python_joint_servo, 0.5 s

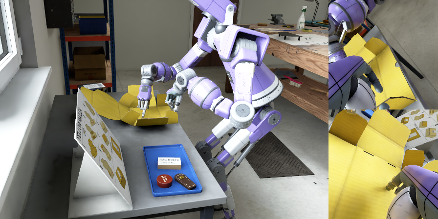R joints 58 29 -38 106 54 -72 -27, 475 -49 12, 6 -2 -100, 35 94 1, 74, tips 15 -14 122, 15 105 124, 7 43 74, -10 40 66. L joints 45 46 -27 136 65 -78 -34, 362 102 74, 18 2 -98, -8 100 0, 12, tips 17 -28 106, 17 -65 108, 7 -43 74, -10 -41 66. Torso joints 360. Base. Camera 703 1444 655, -20 -90 -39, -98 21 2
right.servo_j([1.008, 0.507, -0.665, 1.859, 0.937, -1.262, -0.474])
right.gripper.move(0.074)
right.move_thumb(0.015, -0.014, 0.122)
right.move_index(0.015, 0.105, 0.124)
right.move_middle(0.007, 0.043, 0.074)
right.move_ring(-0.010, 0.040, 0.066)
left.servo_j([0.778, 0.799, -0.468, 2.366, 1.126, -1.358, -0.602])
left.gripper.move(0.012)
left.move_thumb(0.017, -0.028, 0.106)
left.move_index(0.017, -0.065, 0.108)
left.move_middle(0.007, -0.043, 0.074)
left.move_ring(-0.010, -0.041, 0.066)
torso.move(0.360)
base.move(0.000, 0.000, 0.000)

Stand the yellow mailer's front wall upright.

right.servo_j([0.991, 0.507, -0.670, 1.831, 0.937, -1.241, -0.497])
right.gripper.move(0.058)
right.move_thumb(0.017, 0.000, 0.125)
right.move_index(0.016, 0.092, 0.127)
right.move_middle(0.007, 0.044, 0.074)
left.servo_j([0.711, 0.782, -0.478, 2.322, 1.076, -1.310, -0.665])
left.gripper.move(0.002)
left.move_thumb(0.017, -0.033, 0.106)
left.move_index(0.018, -0.056, 0.108)
left.move_middle(0.007, -0.043, 0.075)
